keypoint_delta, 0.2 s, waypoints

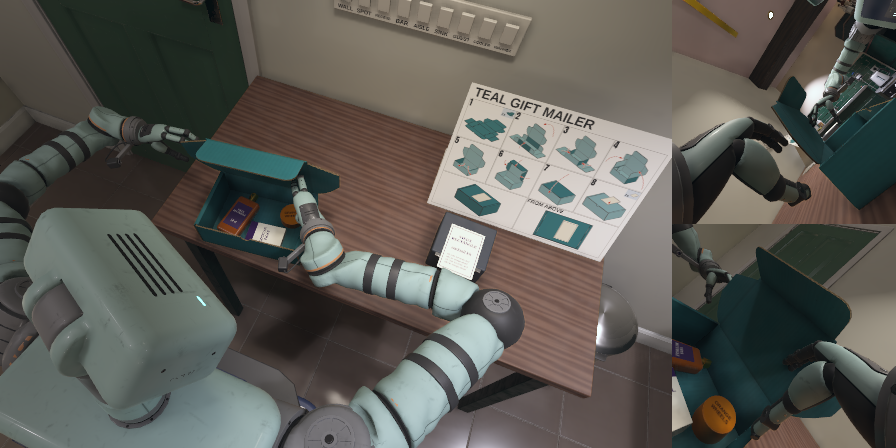R -60 764 484, -15 79 59, -20 -61 77, 79, tips 12 -7 104, 17 85 106, 4 85 105. L -321 767 621, 78 60 -15, -59 80 11, 55, tips 12 -5 104, 18 -73 105, 3 -73 106. Base. Camera 1686, 2 87 49, 100 -2 0

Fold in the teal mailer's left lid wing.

R501508502500498502499504495t501500500i500500500m500500500 L500500500497504501503497500t500500499i500500500m500500500 B500500500
